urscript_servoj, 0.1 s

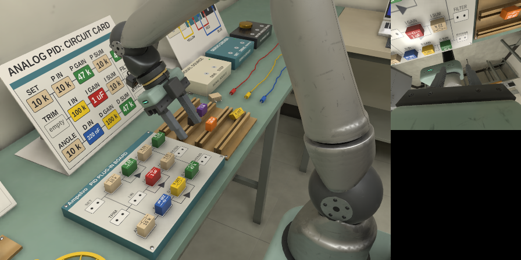R joints 3 19 -3 108 -8 86 4, 382 -67 129, -56 -10 -82, -7 -98 17, 48. Torso joints 453. Camera 51 510 587, 39 -72 -58, -88 -48 0
servoj([0.0566, 0.3291, -0.0468, 1.8909, -0.1428, 1.5055, 0.0705])
rq_move(144)
set_torso([0.453])

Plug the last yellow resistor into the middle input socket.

servoj([0.1277, 0.2797, -0.1003, 1.9418, -0.2125, 1.3392, 0.0187])
